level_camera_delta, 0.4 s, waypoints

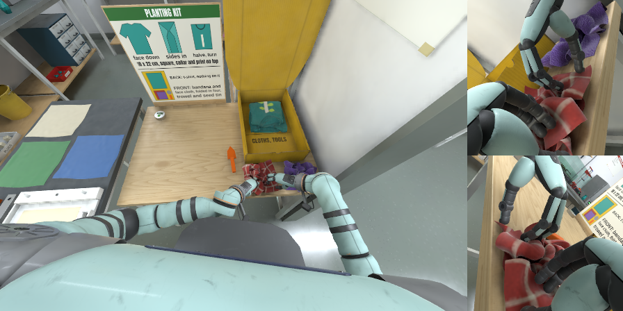R 163 638 250, -23 97 13, -83 -26 49, 26, tips 13 20 104, 18 59 105, 3 59 105. L 71 637 229, 17 97 20, -64 26 -72, 26, tips 13 -20 105, 18 -58 105, 3 -59 105. Base. Head 7 55. Camera 1442, -1 85 53, 100 1 0

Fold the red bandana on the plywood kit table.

R499503501500500500500t500500500i500500500m500500500 L501503500500500500499t500500500m500500500 B500500500
